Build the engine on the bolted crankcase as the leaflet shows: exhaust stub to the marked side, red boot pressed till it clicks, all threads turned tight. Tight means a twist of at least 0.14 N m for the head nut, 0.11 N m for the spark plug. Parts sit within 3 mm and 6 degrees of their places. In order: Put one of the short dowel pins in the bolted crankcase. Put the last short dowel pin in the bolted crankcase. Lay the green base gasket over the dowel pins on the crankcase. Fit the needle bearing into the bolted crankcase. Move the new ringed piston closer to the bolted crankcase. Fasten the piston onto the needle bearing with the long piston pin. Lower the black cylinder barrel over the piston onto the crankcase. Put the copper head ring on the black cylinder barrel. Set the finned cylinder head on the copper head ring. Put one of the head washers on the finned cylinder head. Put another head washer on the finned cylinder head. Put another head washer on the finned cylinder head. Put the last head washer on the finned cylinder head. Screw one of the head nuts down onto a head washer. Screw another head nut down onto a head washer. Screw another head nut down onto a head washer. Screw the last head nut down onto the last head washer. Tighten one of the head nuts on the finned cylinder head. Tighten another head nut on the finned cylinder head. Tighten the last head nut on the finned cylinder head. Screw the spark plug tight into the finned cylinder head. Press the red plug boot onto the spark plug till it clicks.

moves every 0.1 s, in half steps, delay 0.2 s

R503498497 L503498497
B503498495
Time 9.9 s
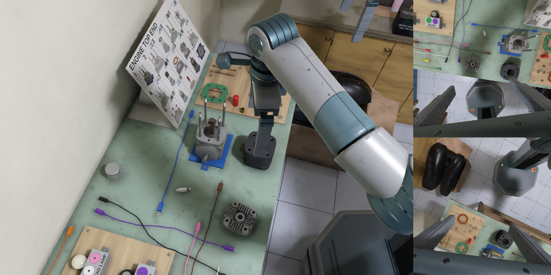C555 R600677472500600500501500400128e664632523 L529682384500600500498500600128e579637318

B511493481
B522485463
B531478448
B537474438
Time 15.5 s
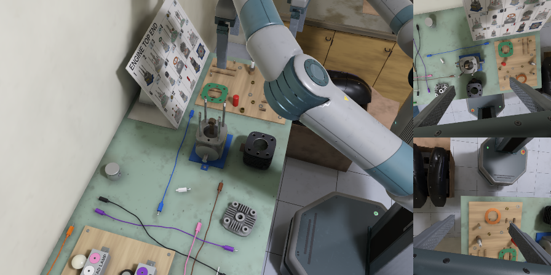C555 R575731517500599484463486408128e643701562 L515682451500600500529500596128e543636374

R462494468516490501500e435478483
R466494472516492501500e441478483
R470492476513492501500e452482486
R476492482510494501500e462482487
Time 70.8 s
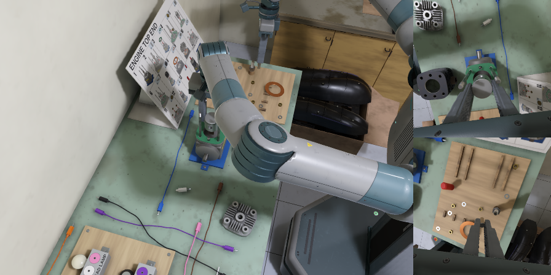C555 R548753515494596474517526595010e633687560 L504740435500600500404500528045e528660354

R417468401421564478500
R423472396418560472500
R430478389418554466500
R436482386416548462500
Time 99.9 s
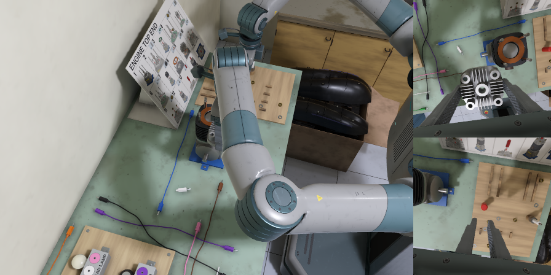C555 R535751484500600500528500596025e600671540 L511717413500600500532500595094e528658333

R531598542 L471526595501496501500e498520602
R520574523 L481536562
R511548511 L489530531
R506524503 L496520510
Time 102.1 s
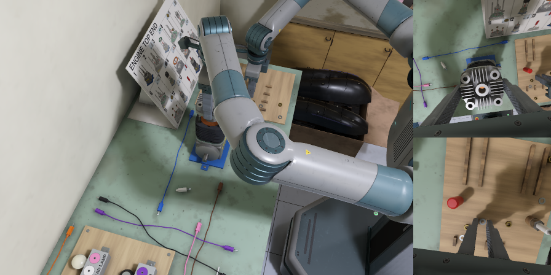C555 R542776495500600500528500596020e605683546 L504722435500600500528500596094e527661353

L501522496
R503500497500500500492 L501530496
L503540497
L501544499
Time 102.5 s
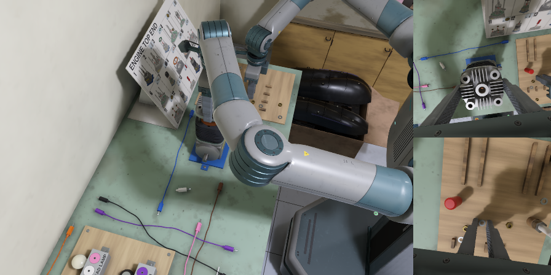C555 R542777495500600500528500596015e605684546 L504726435500600500528500596094e527664353

L503540497
L503530497
L503516497
hold
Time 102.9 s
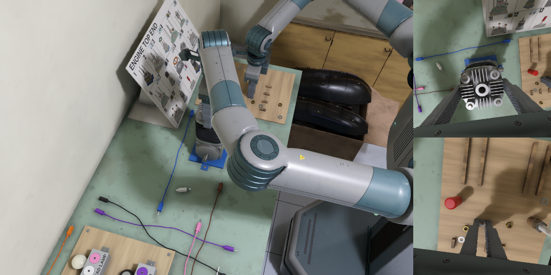C555 R542777495500600500528500596015e605684546 L504733435500600500528500596094e526668352

hold
L501502499500500500510
hold
hold
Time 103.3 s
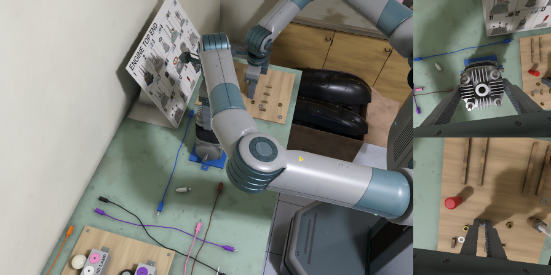C555 R542777495500600500528500596015e605684546 L504734435500600500528500596102e526668352

hold
R501496499 L501494496
R500480497 L501478496
R499458493 L503458494
R489422480 L504438487
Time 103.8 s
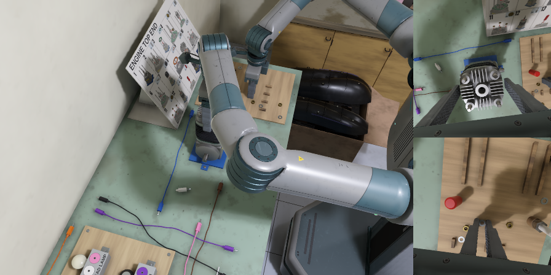C555 R542777495500600500528500596015e605684546 L504733435500600500528500596104e526668352

R479394465 L506426472
R464374445e462436462 L510424433
R456368431e450430448 L514428395500500500508e508462409
R447370420e440430435 L518440363e511470375
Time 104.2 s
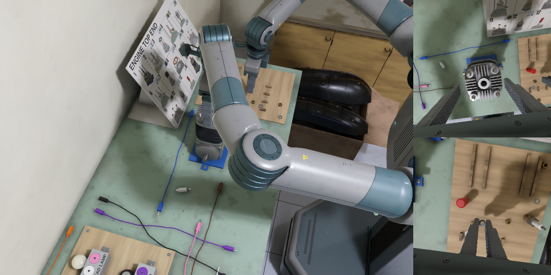C555 R539762491500600500528500596015e603677544 L505723432500600500528500596104e527663349

R442374411e435434427 L520454346500500500515e516480358
R436382406 L522470339e520494351
R432390401 L523482334e528504350
R427398394 L522492333e535516349
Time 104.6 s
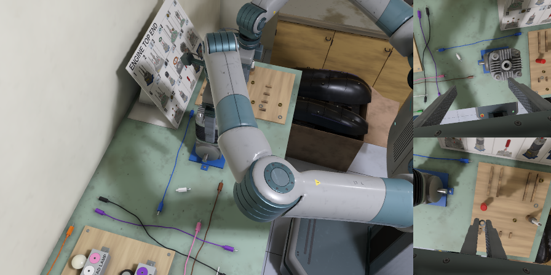C555 R530742477500600500528500596015e593665533 L508714408499600500528500596121e529658326

R424406389 L523498332500500497507e543522351
R422418383 L523500332e550526355
R419430380 L525502333499500499500e559530358
R416446377 L525500336e564532367
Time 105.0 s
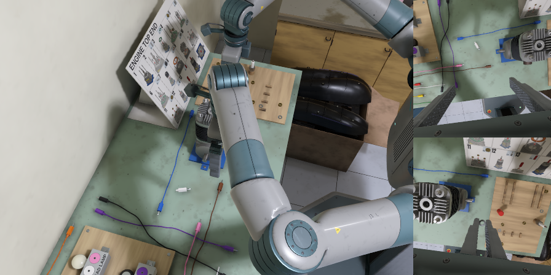C555 R517726459501600500528500596015e581657515 L511714381500600501528499596128e536661300

R416464377 L523498340e570534375
R423486387 L520492354e569528394
R433506403 L518490374
R452518432 L515488408
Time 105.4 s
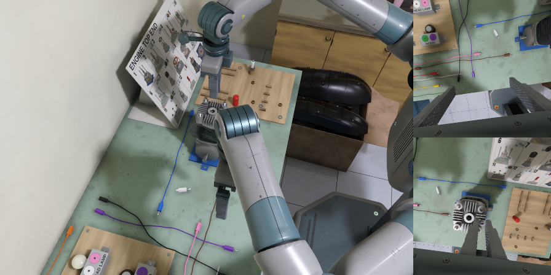C555 R503719439501600500528499596015e570655491 L514714354499600501528499596128e548666278

R470522459 L511488438
R486518483 L508490469
hold
hold
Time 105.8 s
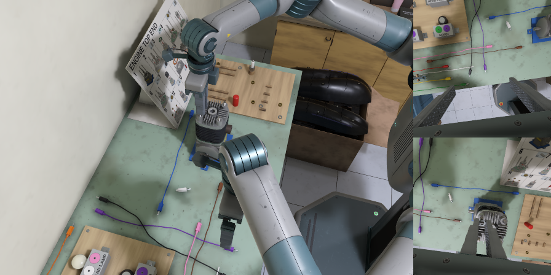C555 R496722429501600500528499596015e565659480 L516712341500600501528499596128e555669269

L503498500
hold
hold
hold
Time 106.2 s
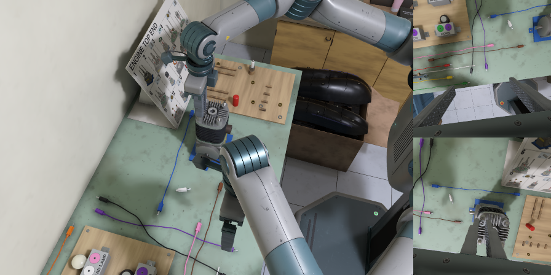C555 R496723429500600500528500596015e565659479 L516712340500600500528500596128e555669269

hold
R504498504 L503496506
R506498506 L503496508
hold
hold
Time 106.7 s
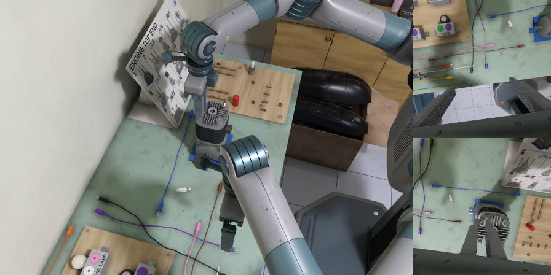C555 R496723429500600500528500596015e565659480 L516712340500600500528500596128e555668269

hold
hold
R503502503500500503500
R501506504501500504500
R501512504 L504498501
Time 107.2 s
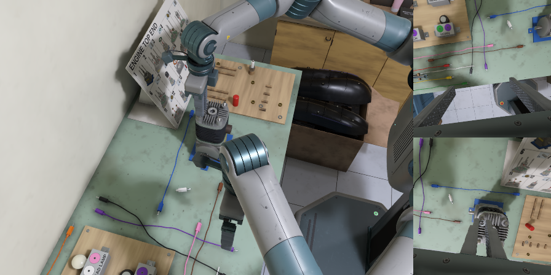C555 R496723430500600500528500596015e565659480 L516712341500600500528500596128e555668269

R501516501500500503500
R503520500
R504522501
R504518501
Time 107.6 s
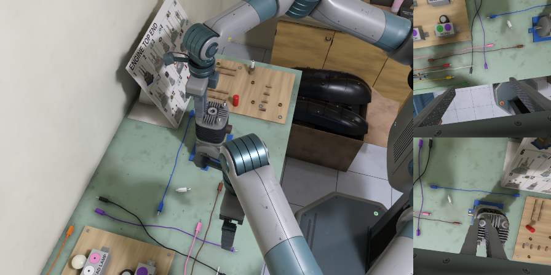C555 R496725430498600501528500596015e565660482 L516712341500600500528500596128e555668269

hold
hold
hold
R503502503500500500504
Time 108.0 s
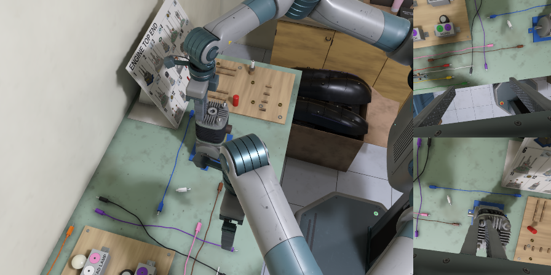C555 R496727430498600500528500596015e565661482 L516712341500600500528500596128e555668269

hold
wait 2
R503492503
R503476503
R507460513
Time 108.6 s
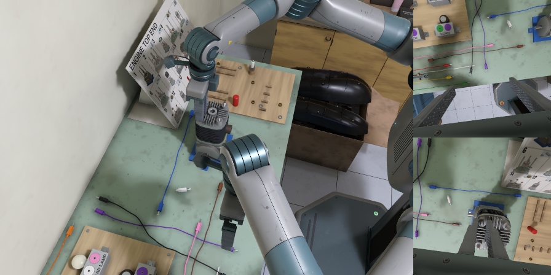C555 R496727430498600500528500596019e565661482 L516712341500600500528500596128e555668269

R516450530
R529454562500496500500
R542466603500494500500
R552486633500490500500
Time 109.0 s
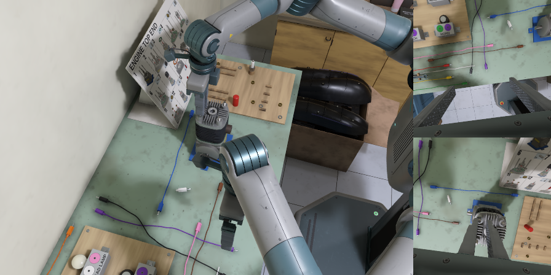C555 R497721434498600501528500596019e567657486 L516712341500600500528500596128e555668269

R557504650499486499500
R560520652500484497500
R562532651500484497500
R562544648501484499506e567530617
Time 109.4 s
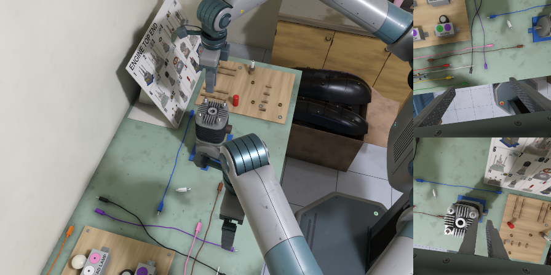C555 R504720453498600500522500598019e573656501 L516712341500600500528500596128e555668269

R560556647501484499500e571532610
R559564643500482497500
R557572641500482497500
R556578637499482499500
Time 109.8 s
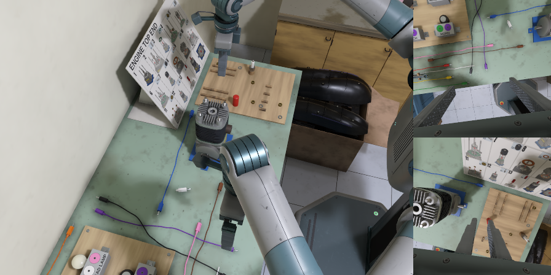C555 R515729481499600500511500599025e588661526 L516712341500600500528500596128e555668269

R553586634500484500500
R553594628500484500500
R550598626501484499500
R550604620501484499500
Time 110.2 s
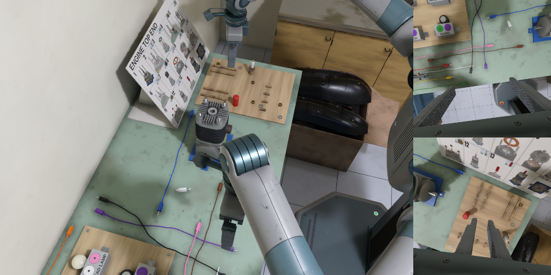C555 R523743503499600500502500600025e601671541 L516712341500600500528500596128e555669269

R547608614501484499500e558556546
R542608603500486500500
R534602588500488500500
R527588564
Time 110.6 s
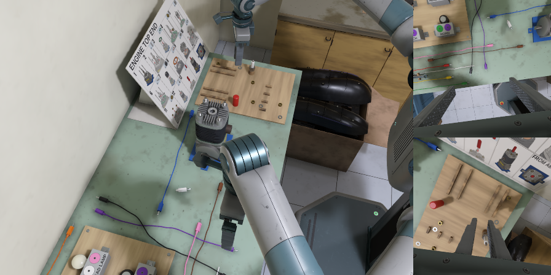C555 R531760522500600500492500600025e611681550 L516712341500600500528500596128e555668269

R519568541
R510542521
R506520508
R503506503
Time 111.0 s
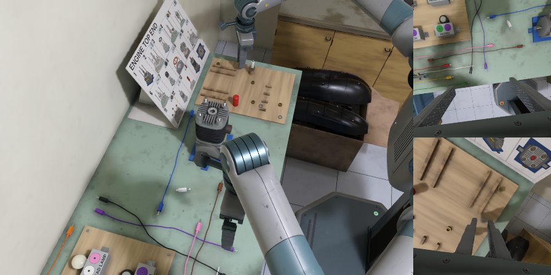C555 R534773531500600499489501599025e615687552 L516712341500600500528500596128e555668269

hold
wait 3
R500498497
R500498494
hold
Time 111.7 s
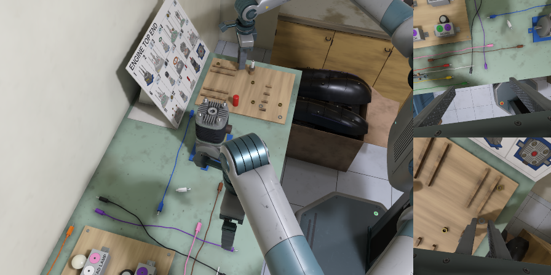C555 R534774531500600500489500599025e615688552 L516712341500600500528500596128e555668269

hold
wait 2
R501508501500500500495
R501518501
R501520501
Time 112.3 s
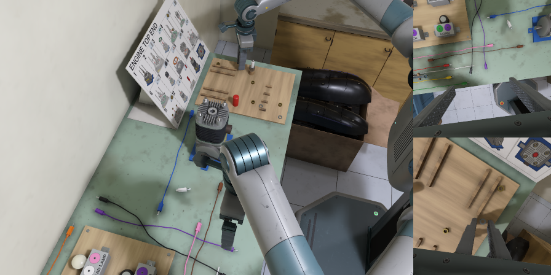C555 R534774531500600500489500599025e615688552 L516712341500600500528500596128e555668269

hold
R503504500
hold
R503500500500500500493
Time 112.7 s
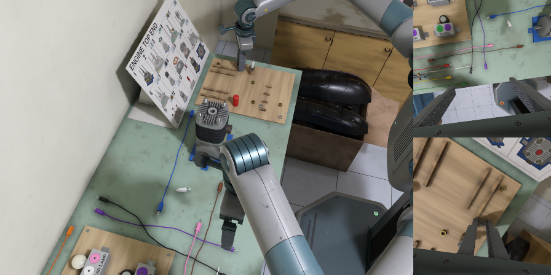C555 R534777531500600500489500599020e614689552 L516712341500600500528500596128e555668269

hold
hold
hold
hold
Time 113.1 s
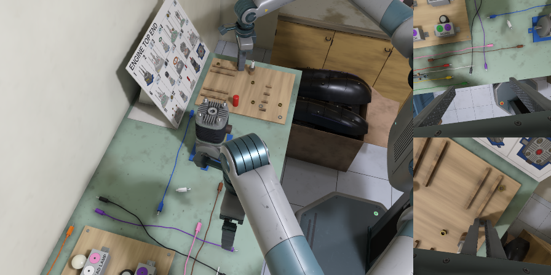C555 R534777531500600500489500599015e614689552 L516712341500600500528500596128e555668269

hold
R503482500
R501462496
R497434477
R491414452e480454486
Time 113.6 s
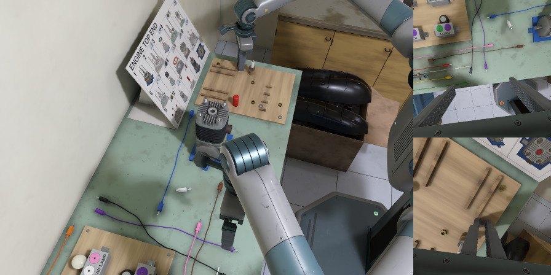C555 R534776531500600500489500599015e615688552 L516712341500600500528500596128e555668269

R485398421
R478390397
R475388377
R472392369
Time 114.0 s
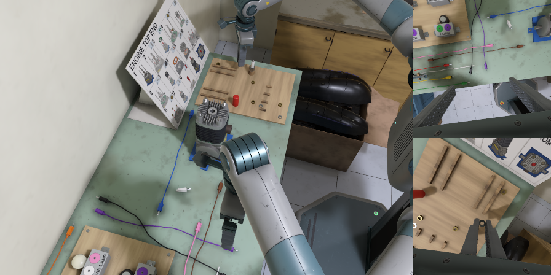C555 R533763523500600500489500599015e611680550 L516712341500600500528500596128e555668269

R472398363
R472404357
R471410353e420444421
R470414352e422442414
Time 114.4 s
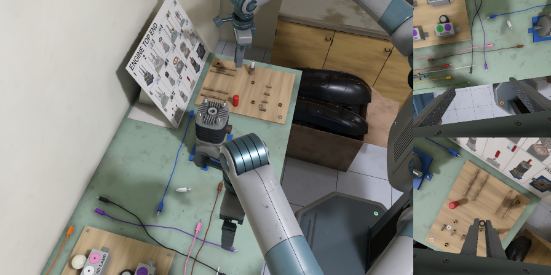C555 R528745501500600500489500599015e601671541 L516712341500600500528500596128e555668269

R470420349
R470426346
R468434345
R468442345
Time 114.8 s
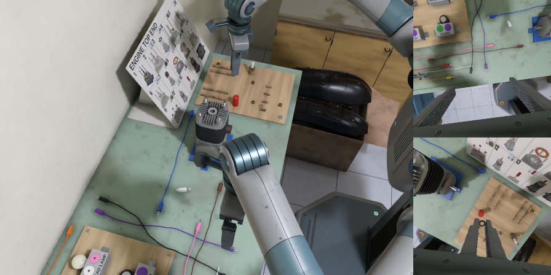C555 R522731477500600500489500599015e588662526 L516712341500600500528500596128e555668269

R470456354
R475472371
R483490404
R490502436
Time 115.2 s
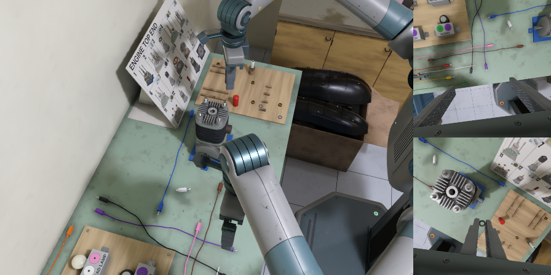C555 R517723454500600500489500599015e579657512 L516712341500600500528500596128e555668269

R496506467
hold
hold
R503500500
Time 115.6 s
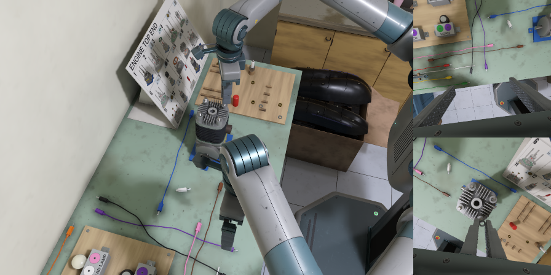C555 R514723440500600500489500599015e573657502 L516712341500600500528500596128e555668269

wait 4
R504498504
hold
R504498504
hold
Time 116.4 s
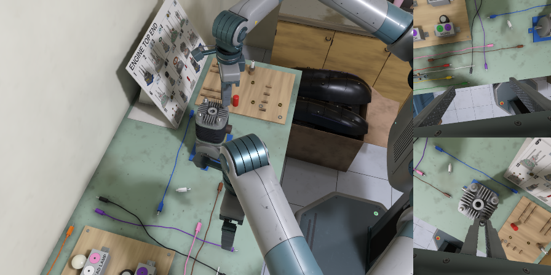C555 R514723440500600500489500599015e573657502 L516712341500600500528500596128e555668269

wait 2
R501502501
R501504501500500503500
R501510501e500502500
R501514501
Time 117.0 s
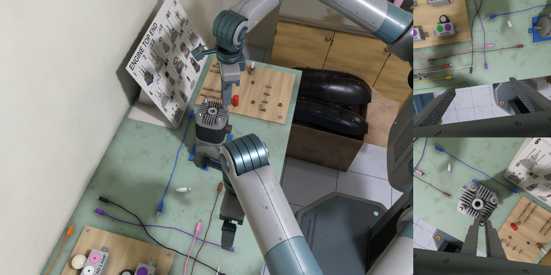C555 R514723440500600500489500599015e573657502 L516712341500600500528500596128e555668269

R501520501
R503524500
hold
R503510503
